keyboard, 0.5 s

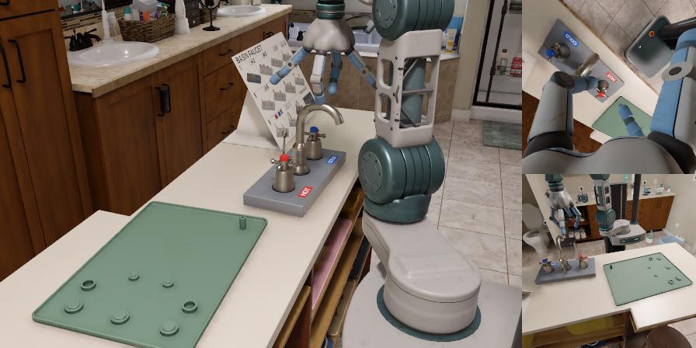R 141 324 1098, 0 100 0, -42 0 -91, 60, tips 0 -39 158, 124 0 138, 0 39 157, -124 0 139. Base. Camera 589, 0 43 90, 100 1 0

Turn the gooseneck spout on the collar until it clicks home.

> d11 r36 s42 x1
